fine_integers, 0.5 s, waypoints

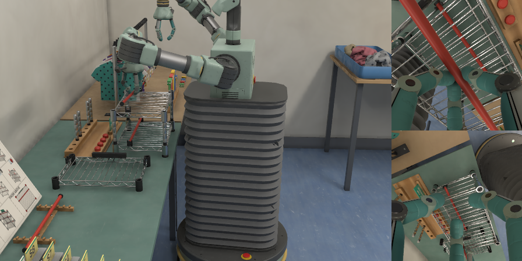R 388 -269 453, 1 0 -100, -70 71 0, 35, tips 0 -26 146, 22 12 146, -22 13 147. L 448 74 270, 0 0 -100, 100 0 0, 8, tips 0 15 147, 7 -7 144, -7 -8 144. Base. Camera -135 2042 850, 14 -93 -35, -99 -16 0
38840,-26892,45278,-11845,29023,11,3487,0,-2562,14631,2196,1242,14616,-2212,1261,14650,44791,7407,26987,22211,22175,-61,757,0,1510,14678,701,-748,14354,-654,-757,14391,0,0,0

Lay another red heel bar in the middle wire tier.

38971,-27088,45189,-11850,29028,18,3450,0,-2570,14629,2201,1256,14611,-2158,1274,14651,44906,7241,26970,22218,22180,-65,0,0,260,14038,146,-76,13945,-44,126,13890,2266,-10338,1018
